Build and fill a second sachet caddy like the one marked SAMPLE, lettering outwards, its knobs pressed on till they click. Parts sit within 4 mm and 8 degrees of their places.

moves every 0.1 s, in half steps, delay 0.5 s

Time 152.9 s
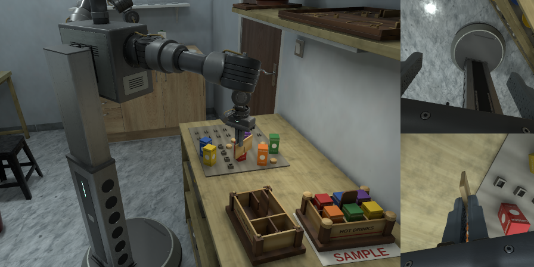C527 R531653507500600501427500568005e520562452 L408595641500600500576500435110e362499674

R500498375500532500500
R500498377500532500500
R500498388498530499500
R501508411498524499500e463504485
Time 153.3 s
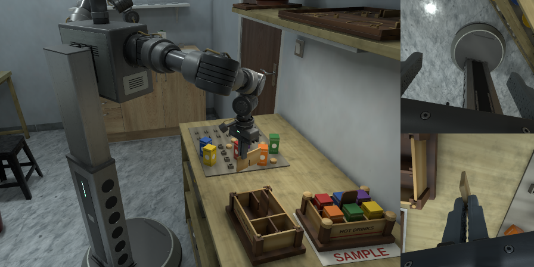C527 R531652483500600500444500583005e502557437 L408596641500600500576500435110e362499674

R500520439498516499500e478512490
R500526468500508500500
R500524487500504500500
R501516498
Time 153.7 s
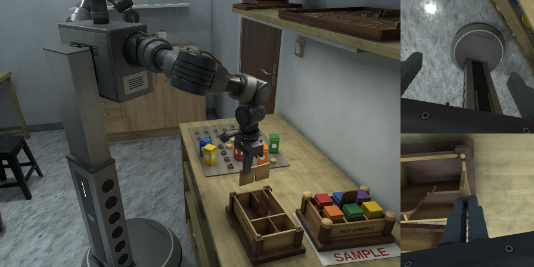C527 R532652459499600500463499593005e488554430 L408595641500600500576500435110e362499674

hold
hold
hold
hold
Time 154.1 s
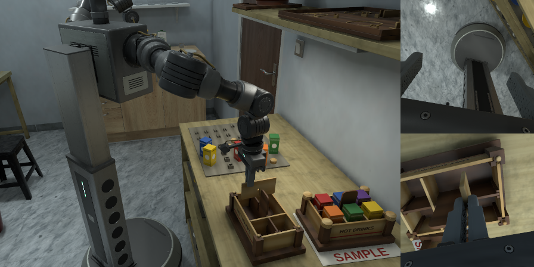C527 R532655446500600500475500597005e483555428 L408595641500600500576500435110e362499674

R504506495
R508512490
R505514491
R501514496
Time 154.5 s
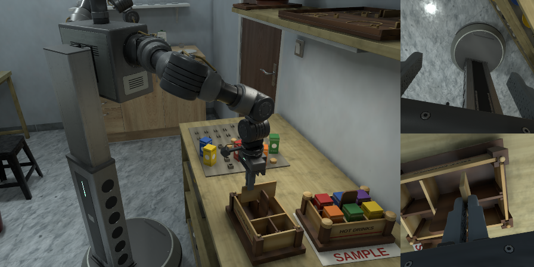C527 R532657445500600500475500597005e483556428 L408596641500600500576500435110e362499674

R500514500
R500518500
R500522500
R500526500
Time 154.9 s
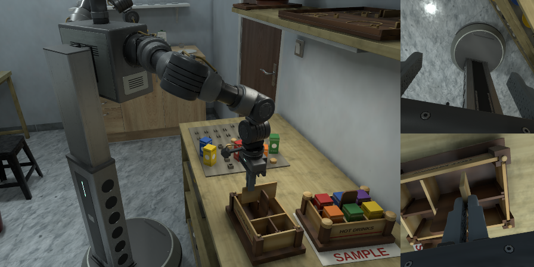C527 R533658445500600500475500597005e484556428 L408596641500600500576500435110e362499674

R500532500
R498536499
R500532500
R500528500
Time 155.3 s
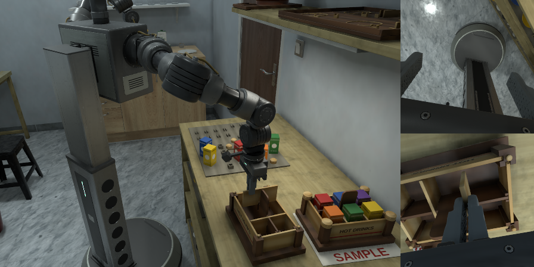C527 R533661444500600500475500597005e485557429 L408595641500600500576500435110e362499674

R500528500
R499532502
R499530502
R500526500
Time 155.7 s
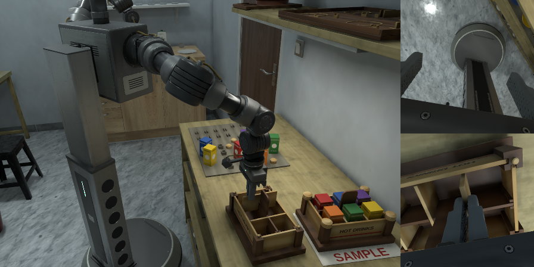C527 R533667444500600500475500597005e487560429 L408595641500600500576500435110e362499674

hold
R500506500
hold
hold
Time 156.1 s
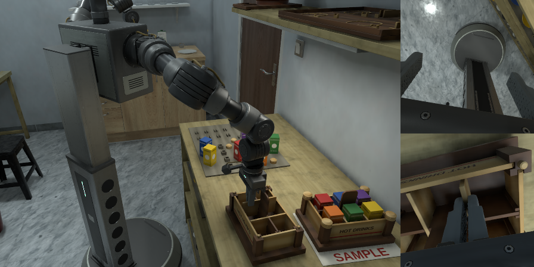C527 R533673444500600500475500597005e489563430 L408595641500600500576500435110e362499674

hold
R500504500501500498510
R500504500501500498508
hold
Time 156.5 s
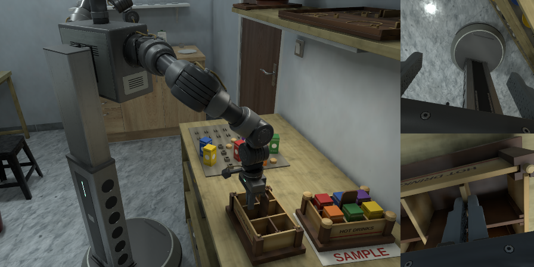C527 R533676444500600500475500597005e490564431 L408596641500600500576500435110e362499674

R500502500500500500500
R500492500e494500498
R500476500e491496495
R499454502
R497430503
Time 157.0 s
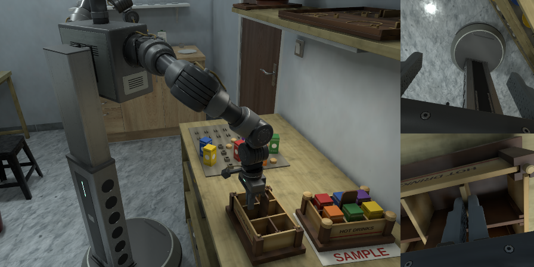C527 R533676444500600500475500597012e490564431 L408596641500600500576500435110e362499674

R499410515500496500531
R502408539500490500500
R505426565500482500500
R507458585499478502500e530488512
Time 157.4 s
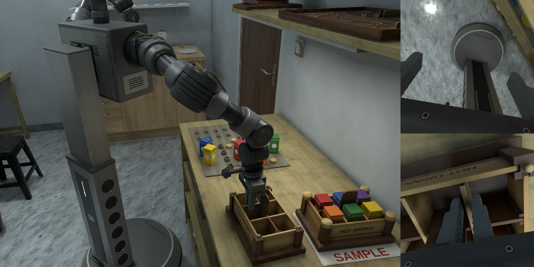C527 R533675444500600500475500597013e489564430 L408595641500600500576500435110e362499674

R509486603499476502500e550508521
R509502615499474502500
R509508621502476501500
R509510623502478501500
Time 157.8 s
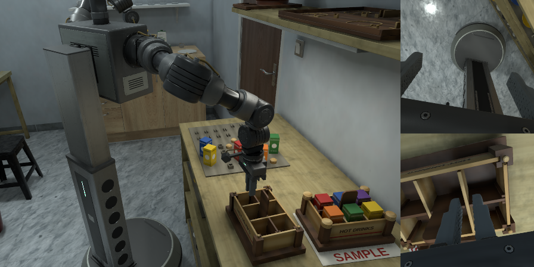C527 R533659447501600500472500596023e485556429 L408595640500600500576500435110e362499674

R508510625500482500500
R509510623500486500500
R508510625
R511512624
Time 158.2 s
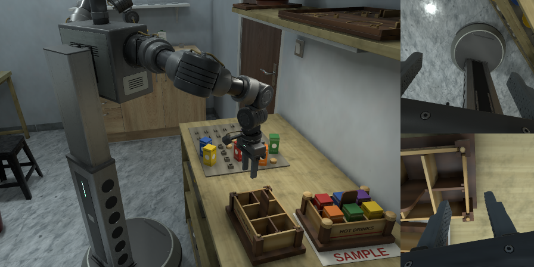C527 R534654466500600499458501591044e493556432 L408596641500600500576500435110e362499674

R511510622500502500500
R515510623500508500500
R524510620500514500500
R541510615502520501500e567512607
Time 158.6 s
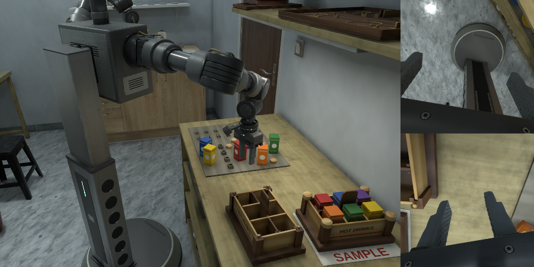C527 R536656490500600500447501585044e510558443 L408595641500600500576500435110e361499674

R563510602502524501500e554504601
R585508586500530500500
R601512562500534500500
R612510543501536498500
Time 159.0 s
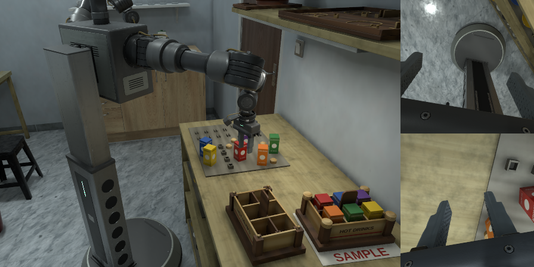C527 R538659514500600499447501585044e527562461 L408595641500600500576500435110e362499674

R611512523501536498500
R599516515501532498500
R574536506501524498500
R547564503501516498500
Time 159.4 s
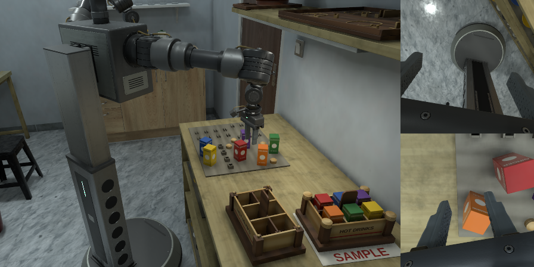C527 R549661534500600500462500592044e538564481 L408595641500600500576500435110e362499674

R526584498e505538542
R511592498500504500500
R505576498
R499554497
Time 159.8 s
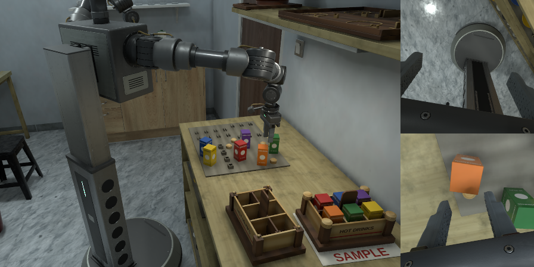C527 R571664541499600500486500599044e543568497 L408595641500600500576500435110e362499674

R499528497
hold
hold
R500500500
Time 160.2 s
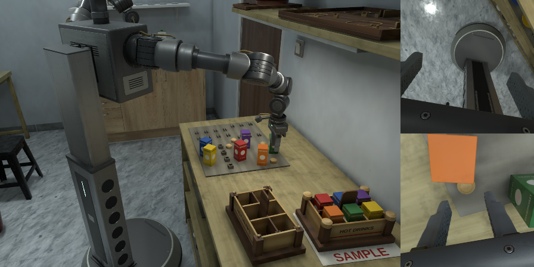C527 R576677542499600500492500600044e543574503 L408596641500600500576500435110e362499674

hold
hold
R498512499
R499524497
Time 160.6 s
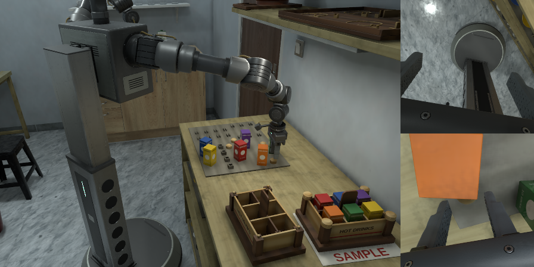C527 R576685541499600500492500600044e543578506 L408595641500600500576500435110e362499674

R499534497
R500536500
R500530500
R500520500501500498500
hold
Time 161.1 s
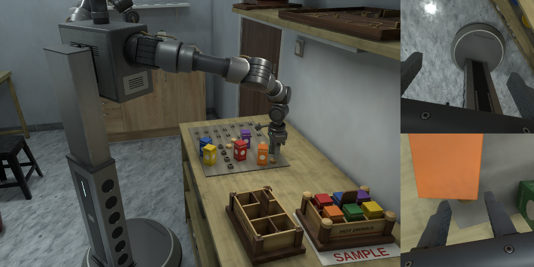C527 R576685541500600500492500600044e542578506 L408596641500600500576500435110e362499674

hold
hold
R500500500500500500460
R499500502500500500460
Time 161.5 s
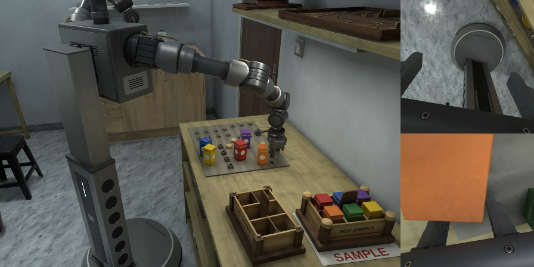C527 R576692541499600500492500600044e542583509 L408596641500600500576500435110e362499674

R499500502500500500460
R500500500500500500470
R500498500
R499486497
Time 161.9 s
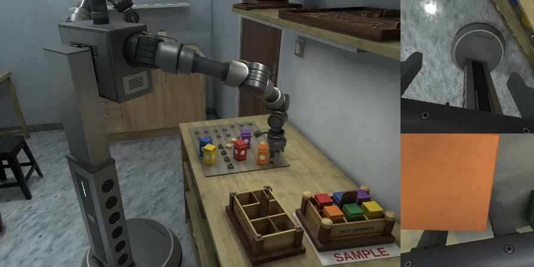C527 R576693541500600500492500600044e542583509 L408595641500600500576500435110e362499674

R499472496
R498460480500496500500
R498456463500492500500
R494458430500488500500
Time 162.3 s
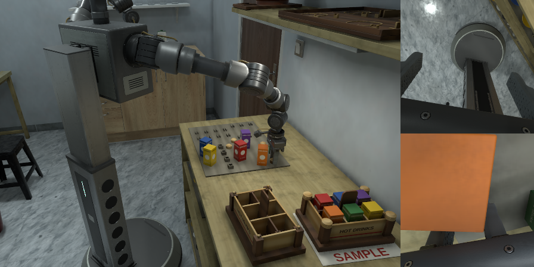C527 R576693541500600500492500600030e542584509 L408596641500600500576500435110e362499674

R494462407500484500500e490458418
R493466390499482502500
R494466386499480502500
R492468381499480502500
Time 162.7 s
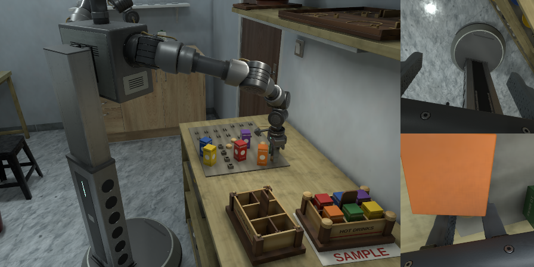C527 R576689540500600500491500600030e542581505 L408596641500600500576500435110e362499674

R493466384500480500500
R493466385500480500500
R493466385500480500500
R493466384500480500500
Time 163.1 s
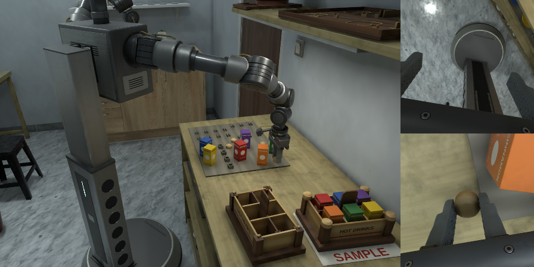C527 R575681524501600500482500598030e540573491 L408595641500600500576500435110e362499674

R493466384500480500500
R493466385498480499500
R493466384498480499500
R493468385500480500500
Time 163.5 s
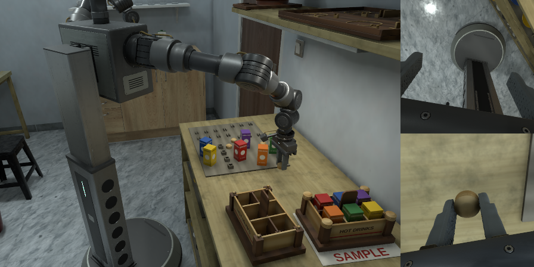C527 R574675501500600500468500595030e534567474 L408596641500600500576500435110e362499674

R493470384500480500500
R493476384500480500500
R492484381498480499500e476496477
R490492380498478499500e482500483
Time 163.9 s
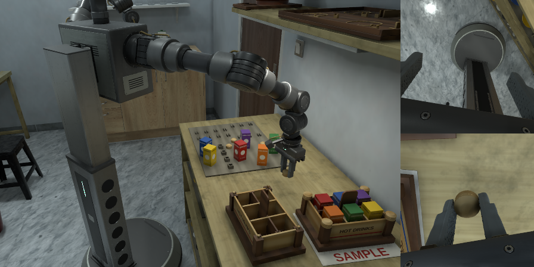C527 R573668479500600500456500590030e526563460 L408596641500600500576500435110e362499674

R488496382500478500500e491506490
R477498382500478500500e491500490
R464498388498480499500
R444498397498480499500
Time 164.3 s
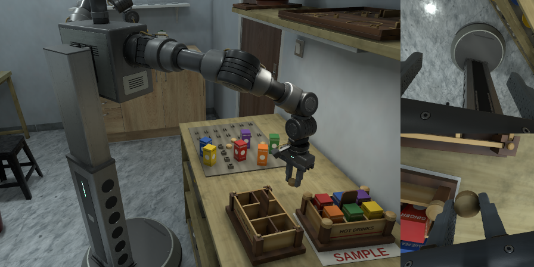C527 R572663456500600500444500583030e520560452 L408595641500600500576500435110e362499674

R427498410500480500500
R406496428500478500500
R395496443500478500500
R392496459500480500500
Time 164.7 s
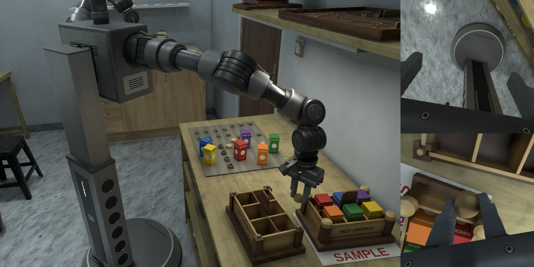C527 R570662433500600501432499574030e517560450 L408595641500600500576500435110e362499674

R396500471500482500500
R417510484500486500500
R440522490500490500500
R472528497500494500500
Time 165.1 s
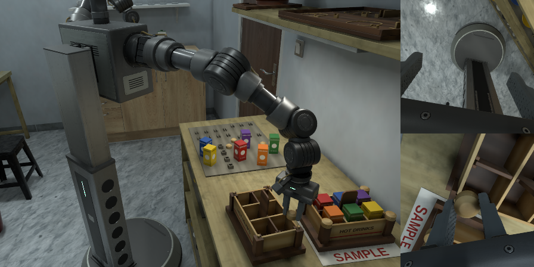C527 R557661415500600500423500563030e509557443 L408596641500600500576500435110e362499674

R491526497
hold
hold
hold
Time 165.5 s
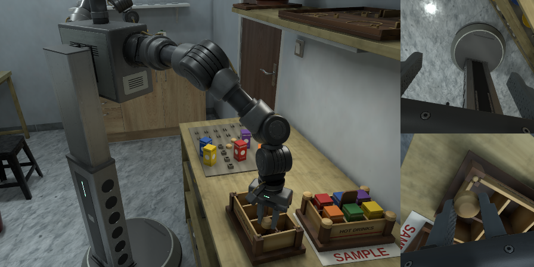C527 R537662408500600500415500553030e495550434 L408595641500600500576500435110e362499674

hold
hold
R500500500
R500502500
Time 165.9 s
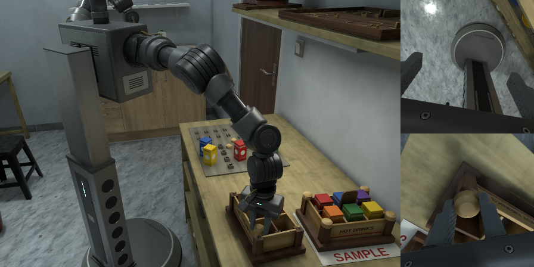C527 R534666408500600500414500551030e494553433 L408595641500600500576500435110e362499674

R502510501
R503518503
R501520503
R499518502
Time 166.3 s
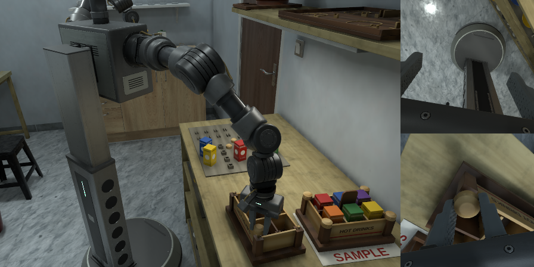C527 R534666408500600500414500551030e494552433 L408596641500600500576500435110e362499674

R500514500
R502514501
R500514500
R499512502
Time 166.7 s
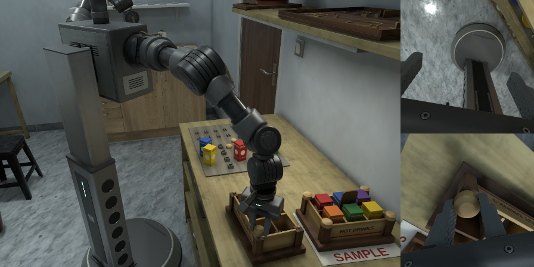C527 R534668408500600500414500551030e494554433 L408595641500600500576500435110e362499674

R497508501
R500508500
hold
hold
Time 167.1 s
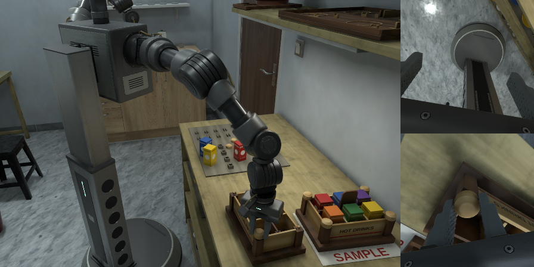C527 R534671408500600500414500551030e495556433 L408595641500600500576500435110e362499674

hold
R502508501502500501510
hold
hold
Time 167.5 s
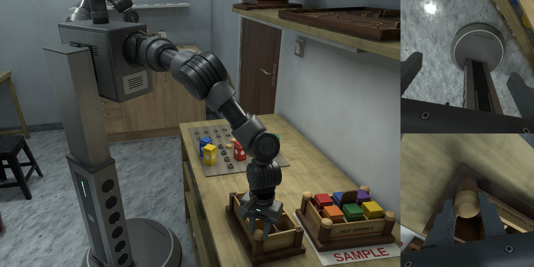C527 R534672408501600499414501551030e495557433 L407596641500600500576500435110e362499674

R500500500
R497492501
R496480501
R498470499
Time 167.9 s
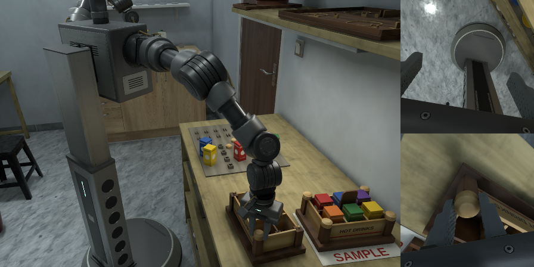C527 R534672408500600500414500551034e495558433 L407596641500600500576500435110e362499674

R500466500
R502472501
hold
hold
